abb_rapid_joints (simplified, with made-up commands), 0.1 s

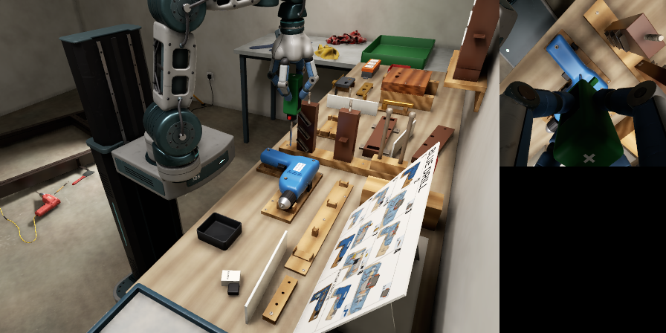R joints 32 -101 4 91 7 83 54, 334 237 276, 2 3 -100, 99 16 3, 34, tips 0 -24 156, 28 0 157, 0 29 157, -25 0 157. Torso joints 575. Base. Camera 803 -537 624, -53 65 -55, 79 62 -3
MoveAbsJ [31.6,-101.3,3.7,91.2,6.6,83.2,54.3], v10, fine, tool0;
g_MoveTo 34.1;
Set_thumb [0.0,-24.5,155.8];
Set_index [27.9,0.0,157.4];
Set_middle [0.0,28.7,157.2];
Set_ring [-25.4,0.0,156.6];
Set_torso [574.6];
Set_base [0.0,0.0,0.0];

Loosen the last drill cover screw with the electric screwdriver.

MoveAbsJ [29.3,-91.7,9.3,84.9,6.7,83.5,46.7], v400, fine, tool0;
g_MoveTo 19.3;
Set_thumb [0.0,14.3,128.1];
Set_index [-27.3,0.0,107.7];
Set_middle [2.0,-26.5,109.1];
Set_ring [26.4,0.0,108.9];
Set_base [0.1,0.0,0.0];
